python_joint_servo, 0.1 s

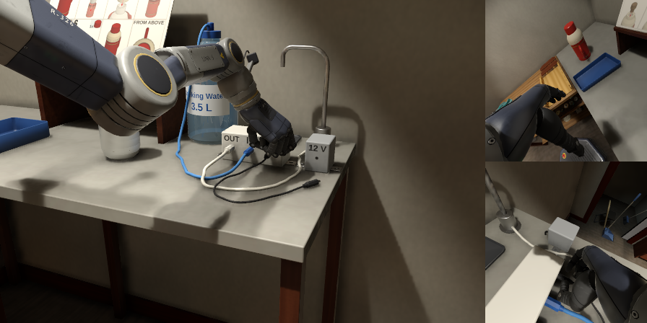R joints 42 60 -40 37 7 -72 100, 606 -576 38, 38 8 -92, -28 -94 -19, 8, tips 17 31 106, 18 64 108, 7 44 72, -10 41 64, -21 39 56. L joints -73 95 69 55 -118 -104 78, 481 -64 313, 2 -3 -100, -35 -93 3, 96, tips 15 12 123, 21 -106 124, 4 -106 125, -13 -107 122, -28 -104 102. Torso joints 601. Camera -266 -561 331, 94 5 -34, 5 -100 0
right.servo_j([0.738, 1.040, -0.705, 0.638, 0.122, -1.256, 1.743])
right.gripper.move(0.008)
right.move_thumb(0.017, 0.031, 0.106)
right.move_index(0.018, 0.064, 0.108)
right.move_middle(0.007, 0.044, 0.072)
right.move_ring(-0.010, 0.041, 0.064)
right.move_little(-0.021, 0.039, 0.056)
left.servo_j([-1.281, 1.652, 1.200, 0.962, -2.060, -1.812, 1.356])
left.gripper.move(0.096)
left.move_thumb(0.015, 0.012, 0.123)
left.move_index(0.021, -0.106, 0.124)
left.move_middle(0.004, -0.106, 0.125)
left.move_ring(-0.013, -0.107, 0.122)
left.move_little(-0.028, -0.104, 0.102)
torso.move(0.601)

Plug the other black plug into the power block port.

right.servo_j([0.815, 1.016, -0.734, 0.804, 0.119, -1.375, 1.767])
right.move_thumb(0.016, 0.030, 0.106)
right.move_middle(0.007, 0.044, 0.073)
right.move_ring(-0.010, 0.040, 0.066)
right.move_little(-0.021, 0.039, 0.057)
left.servo_j([-1.282, 1.651, 1.200, 0.964, -2.060, -1.810, 1.356])
